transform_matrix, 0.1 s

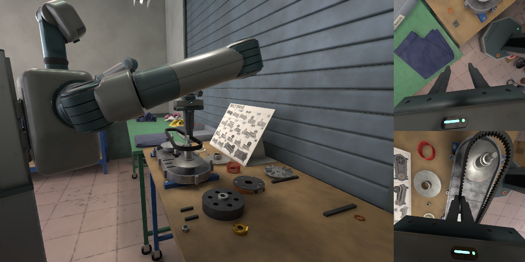R 519 -94 971, 0 0 -100, -95 32 0, 8. L 487 380 1065, 0 0 -100, -80 -60 0, 56. Base. Camera -74 -775 1188, 67 71 -21, 73 -69 -1
right matrix: -0.320 -0.948 -0.004 0.519 -0.948 0.320 0.000 -0.094 0.001 0.004 -1.000 0.971; gripper: 0.008
left matrix: 0.598 -0.802 0.001 0.487 -0.802 -0.598 0.002 0.380 -0.001 -0.002 -1.000 1.065; gripper: 0.056
base: 0.000 0.000 0.000

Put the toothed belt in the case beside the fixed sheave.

right matrix: -0.319 -0.948 -0.004 0.519 -0.948 0.319 0.003 -0.095 -0.002 0.004 -1.000 0.939; gripper: 0.000
